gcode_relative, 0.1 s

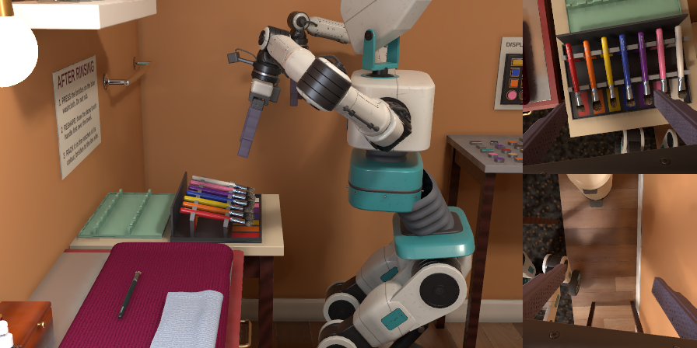R 338 -415 214, 0 0 -100, 0 -100 0, 128. L 387 240 209, 27 5 -96, 17 -99 0, 128. Base. Camera 94 1713 580, 16 -95 -28, -99 -17 1

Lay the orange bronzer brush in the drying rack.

T2 G91 G1 X-0.3 Y-0.5 Z0.6 A-0.1 B0.0 C0.0 S128.0
